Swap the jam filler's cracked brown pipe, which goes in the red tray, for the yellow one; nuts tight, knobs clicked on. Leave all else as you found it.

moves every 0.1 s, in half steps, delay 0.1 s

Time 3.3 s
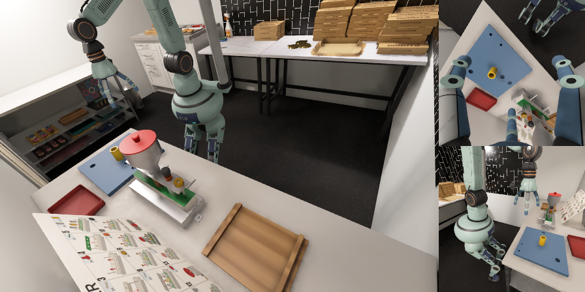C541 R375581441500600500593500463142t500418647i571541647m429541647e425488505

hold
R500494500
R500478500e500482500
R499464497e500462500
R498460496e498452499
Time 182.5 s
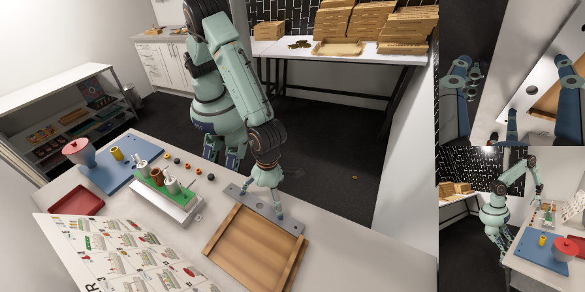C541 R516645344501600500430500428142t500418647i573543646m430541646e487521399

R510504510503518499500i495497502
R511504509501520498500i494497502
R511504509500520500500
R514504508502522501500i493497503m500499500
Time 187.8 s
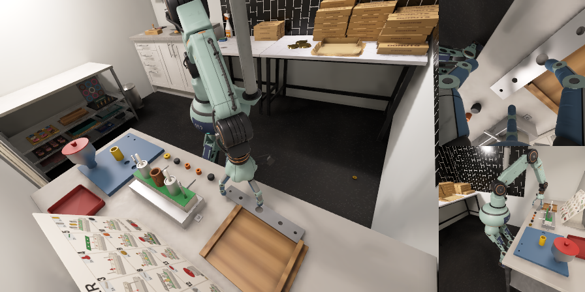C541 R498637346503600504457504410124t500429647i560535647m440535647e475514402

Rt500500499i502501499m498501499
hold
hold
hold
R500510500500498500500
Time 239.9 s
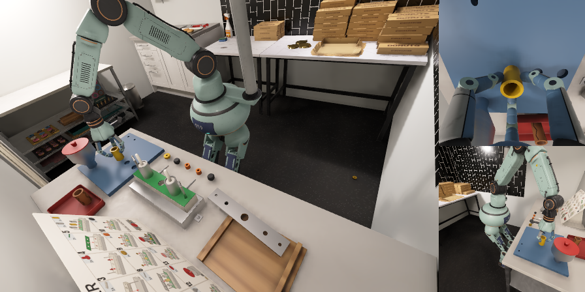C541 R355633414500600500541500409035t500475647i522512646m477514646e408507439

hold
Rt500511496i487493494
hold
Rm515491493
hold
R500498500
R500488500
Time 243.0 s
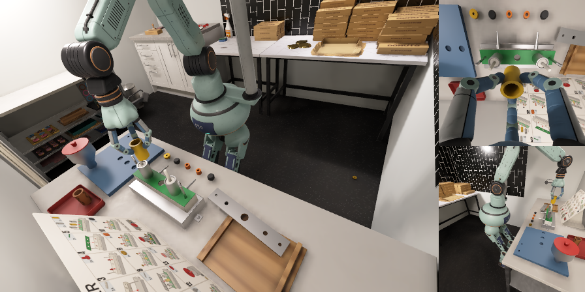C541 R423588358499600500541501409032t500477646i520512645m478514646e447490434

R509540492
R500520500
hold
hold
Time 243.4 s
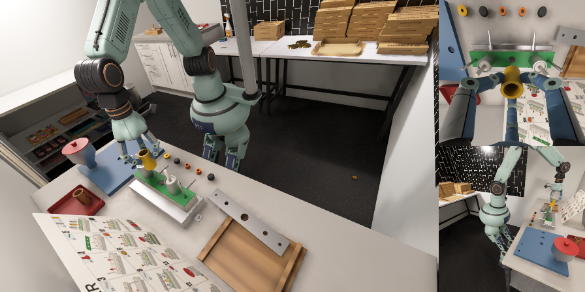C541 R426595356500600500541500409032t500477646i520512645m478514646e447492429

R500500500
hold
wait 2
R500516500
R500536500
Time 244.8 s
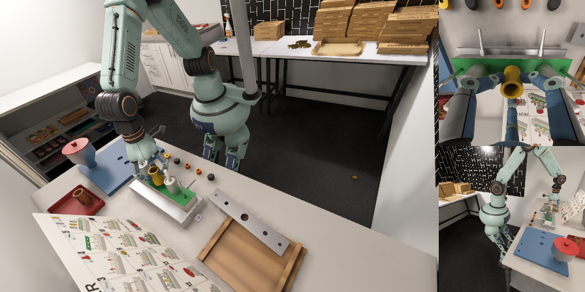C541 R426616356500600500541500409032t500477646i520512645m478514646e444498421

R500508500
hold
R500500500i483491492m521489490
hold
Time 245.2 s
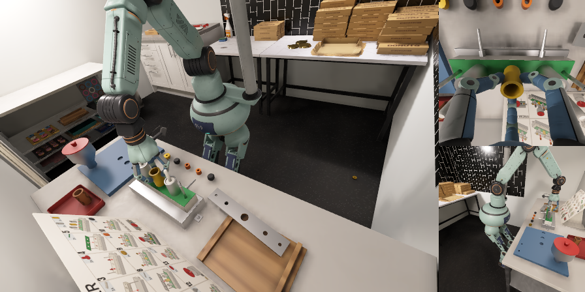C541 R426617356500600500541500409032t500477646i520512645m478514646e444499420

hold
R500502500
R500506500t500509496i489494495m513492494
Rt500503499i496498499m505497499
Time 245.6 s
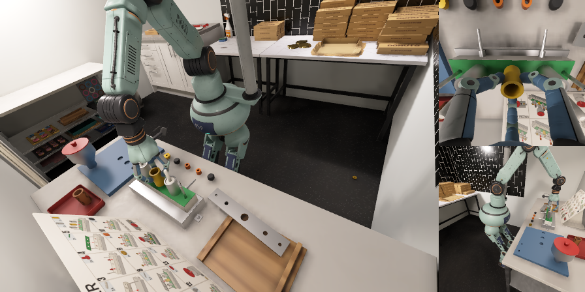C541 R426617356500600500541500409032t500477646i520512646m478514646e444499420

Rt500499500i501501500m499500500
Rt500497500i502502500m497502500
Rt500495500i504502500m496502500
Rt500492500i506503500m495503500
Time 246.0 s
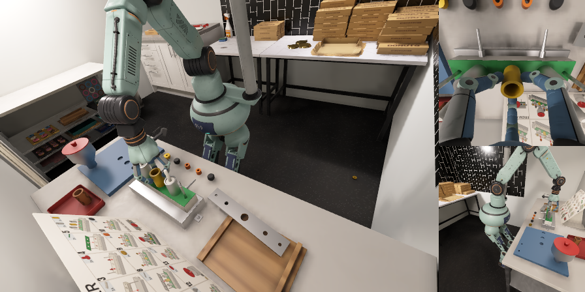C541 R426618356500600500541500409037t500475646i522514646m476515647e443499419

Rt500494500m497501500
hold
R500498500m500499500
R500488500
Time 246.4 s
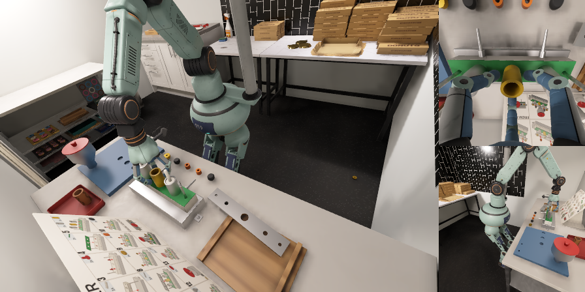C541 R426618356500600500541500409048t500468646i527516646m472517647e444499419

R500474500
R498452499
R498434499
R500420500
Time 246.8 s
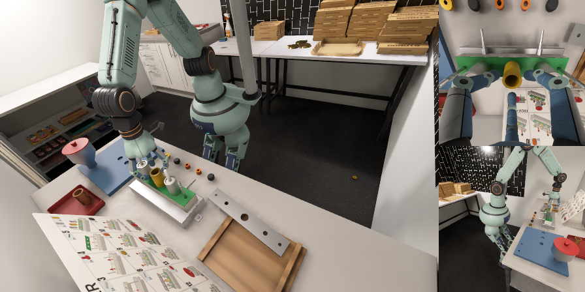C541 R426610356500600500541500409048t500468646i528516646m472516647e444497422

R504414498500498500500
R516420493500488500500
R533436487501474498500t500494501i506503501m494503500
R562466473501454498500t500482501i516509501m484509500
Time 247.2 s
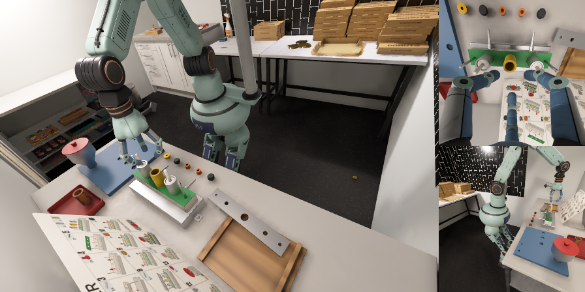C541 R428592355500600499547500412048t500468646i528516646m472516647e447492430

R584494463500436500500t500483500
R597506459500426500500
R600508458500422500500
R599508460500422500500
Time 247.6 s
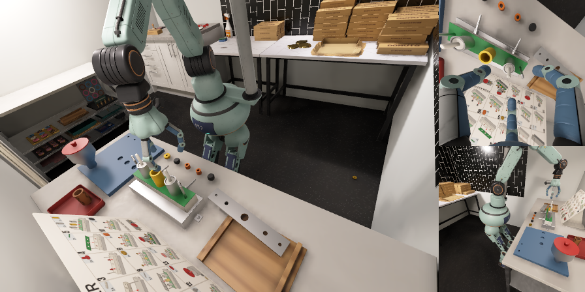C541 R446590347500600500583500444082t500450647i542525647m458525647e453492427

R598508462500424500500
R596508461499424497500
R597508459499424497500
R596508461498424499500
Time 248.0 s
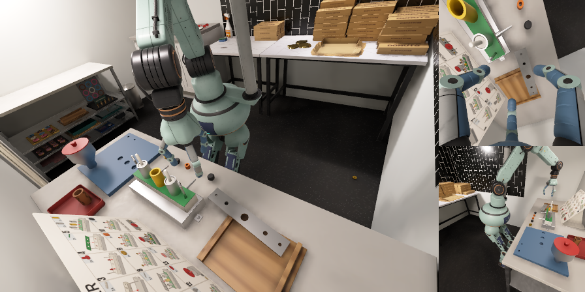C541 R465592340500600500600500492084t500450647i543525647m457525647e460496420

R596510461498420499500
R587518465500414500500
R575530469500414500500
R564550472502442501500
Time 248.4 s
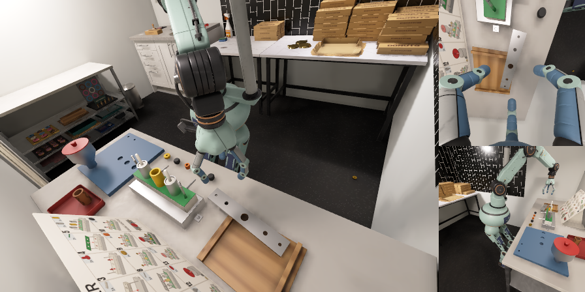C541 R488595331499600500581500558084t500450647i543525647m457525647e469503411

R554570478503476502500
R536590486503494502500
R518598492502500504500
R506596497504500505500
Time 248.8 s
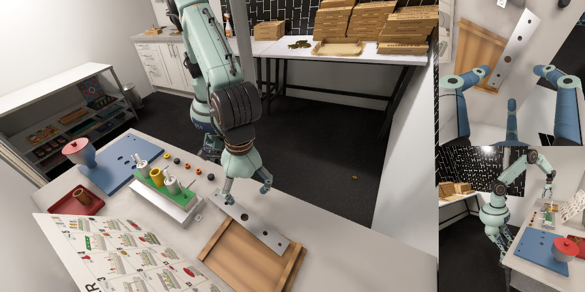C541 R498612327497600503569500572084t500450647i543525647m457525647e476514402

R502586501504500505500
R499566502
R500544500
R500522500500500500500
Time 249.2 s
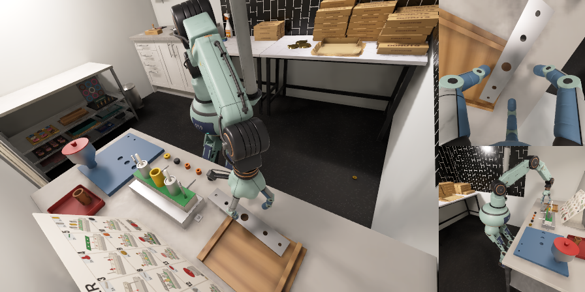C541 R498628327494600506569500572084t500450647i543525647m457525647e479524396

hold
hold
hold
hold
R496516500
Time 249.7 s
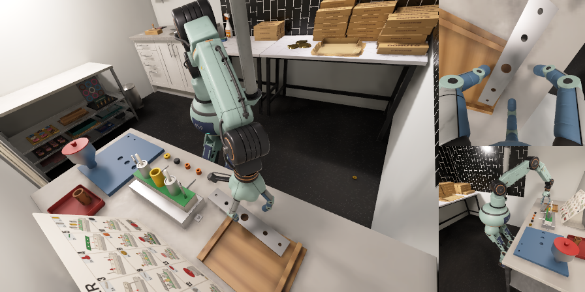C541 R498630327494600506569500572084t500450647i543525647m457525647e479525395

R494534499
R494546499500502500500
R496550500
R496542502
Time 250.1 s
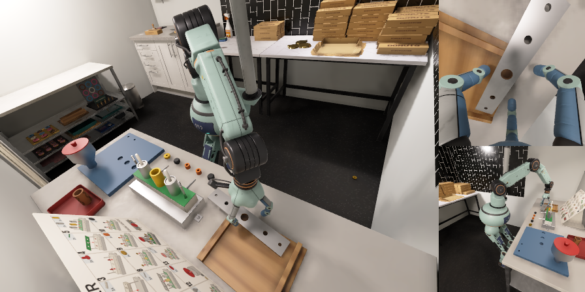C541 R497638326494600506570500572084t500450647i543525647m457525647e479528393

R498528503
R499514502
hold
hold
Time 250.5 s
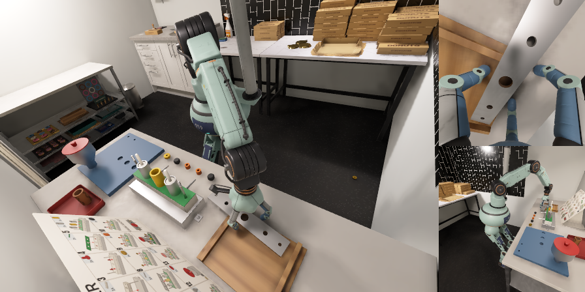C541 R497643327494600506570500572084t500450647i543525647m457525647e479532391

R500500500t500506500i495497500m505497500
Rt500512500i490494500m510494500
Rt500512500i490494500m510494500
Rt500512500i489494500m511494500
Rt500503499i497498499m503498499
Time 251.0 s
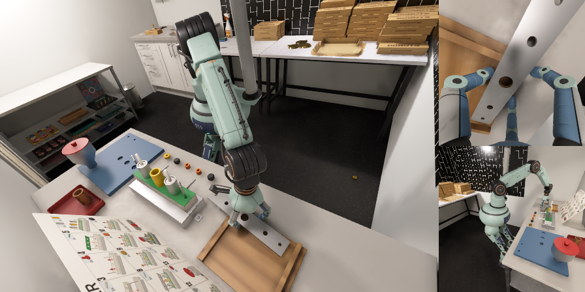C541 R497643327494600506570500572070t500457647i537522647m462522647e479532391

Rt500510497i491493496m510492496
Rt500516495i484488493m516487493
Rt500518495i484487494m516487494
Rt500521495i485486495m515486495
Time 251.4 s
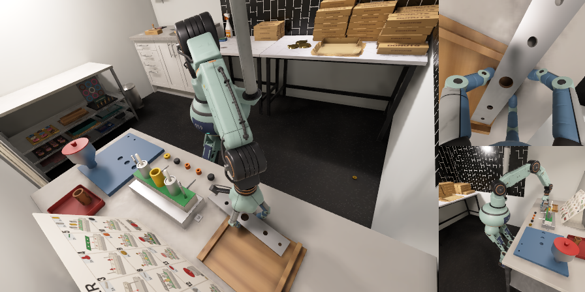C541 R497643327494600506570500572059t500459646i529520645m470520645e479532391

Rt500521494i490486496m510486496
Rt500520495i492486496m508485496
Ri493485496m507485496
hold
R500498500i494484496m506484496
R500492500
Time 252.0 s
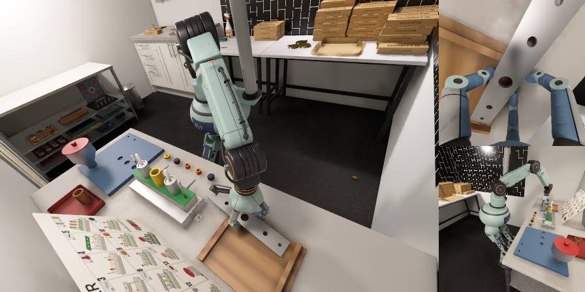C541 R497643327494600506570500572054t500459647i525519645m474519645e479532391

R500486500i495484496m505484496
R498480499498500499500
R500476500496500495500t500522494i496484496m504485496
R499470502492498493500
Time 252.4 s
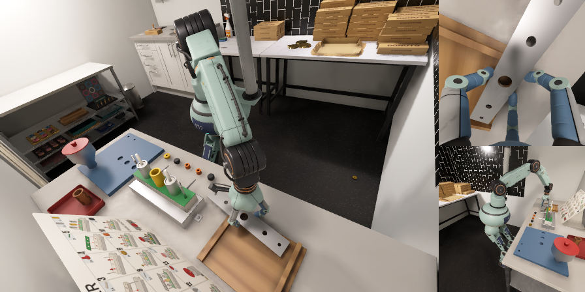C541 R497641327495600505570500572054t500457647i525517645m474517645e479530392

R499472502491498492500i497484497
R500482500494500494500i498484497m503485497
R500492500
hold
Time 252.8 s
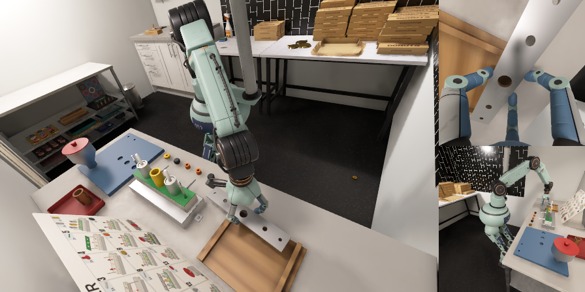C541 R497637327500600500569500572055t500457647i526517646m474517645e477525395

hold
hold
R500484500
R500470500
R500450500
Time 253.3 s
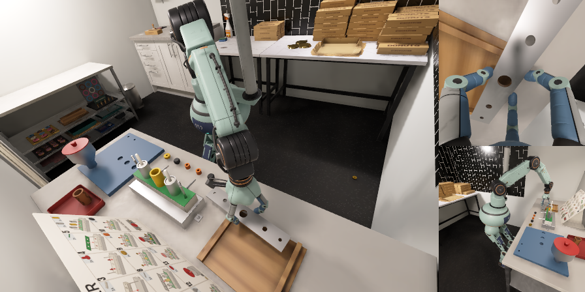C541 R497636327500600501569500572055t500457647i527517646m474517645e477524395

R499434502
R500416500
R500406500
R500398500
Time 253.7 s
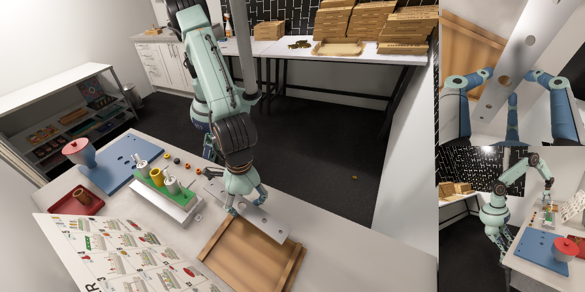C541 R497623327500600500569500572055t500457647i527517646m474517645e476518399

R496400502
R484404507
R466412515
R443436527500496500500
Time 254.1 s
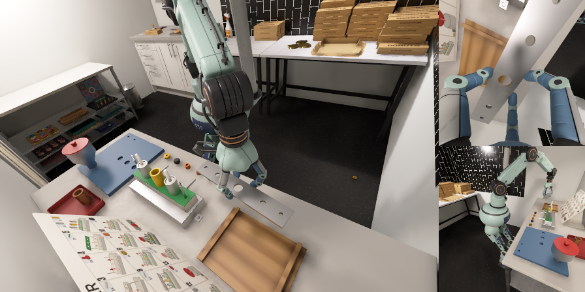C541 R496604327500600500569500572055t500457647i527516646m474517645e474509406

R423460537500494500500
R414480541500494500500
R412492541499494502500
R411496543499494502500
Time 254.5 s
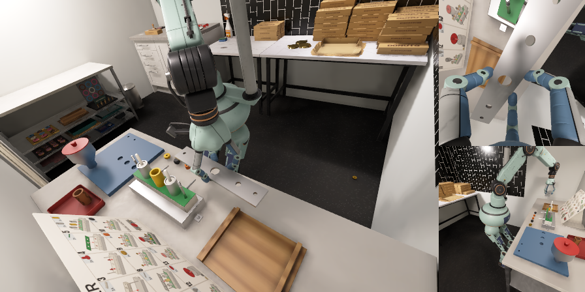C541 R480593335501600500567500574055t500457647i527516646m474517645e466500414

R411496543500496500500
R413496542502496501500
R413496542501494503500
R412496541499494502500
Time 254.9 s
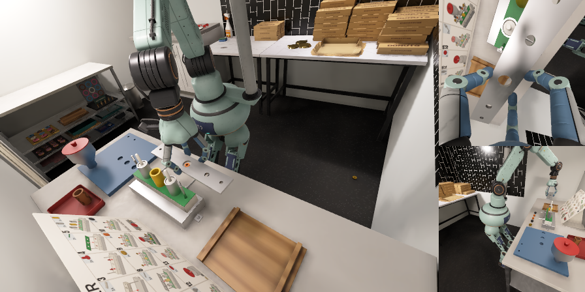C541 R461593344501600500564500577055t500457647i527516646m474517645e458495422

R412496541500496500500
R414496541502496501500
R414496541501494503500
R426496536499494502500
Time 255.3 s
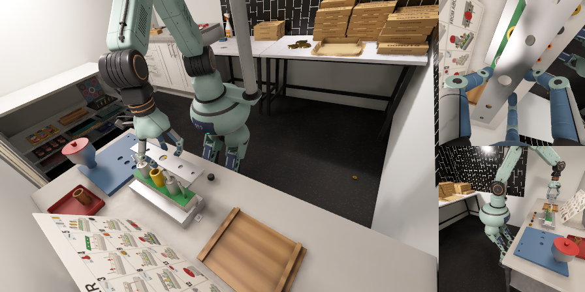C541 R444593352501600500561500579055t500457647i527516646m474517645e452491429

R441498531
R464506519t500524493m502485497
R482514508
hold
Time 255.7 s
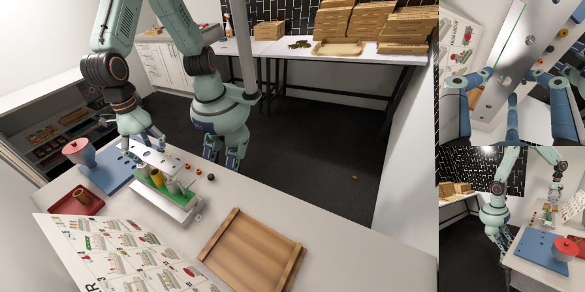C541 R428594359500600500559500581055t500457647i527516646m474517645e448490432

R500500500
hold
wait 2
R502498501
R501502503
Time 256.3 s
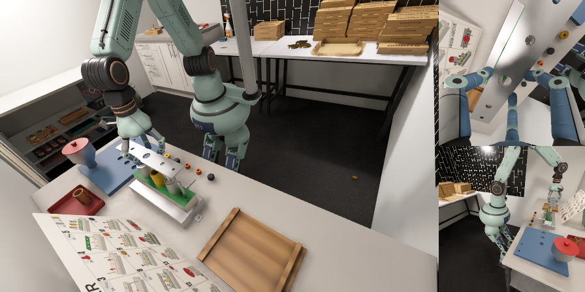C541 R428596359500600500559500581055t500457647i527516646m474517645e448490432

R501506503
R500508500
R500508500
R499508502
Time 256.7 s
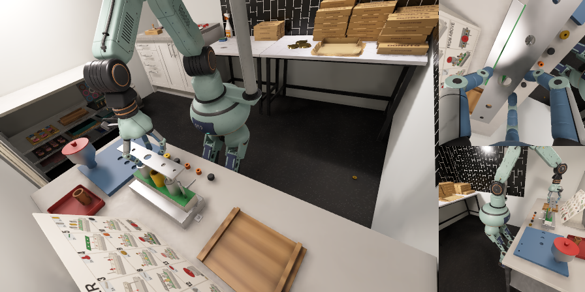C541 R428598359500600500559500581055t500457647i527516646m474517645e447491431

R501508503
R502508501
R500508500
R500506500
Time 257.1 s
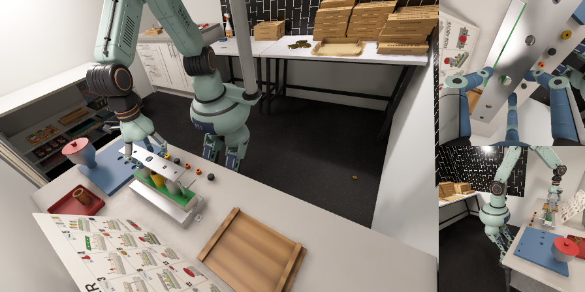C541 R428600360500600500559500581055t500457647i527516646m474517645e447491430

R500506500
R501508503
R501510503
R500510500
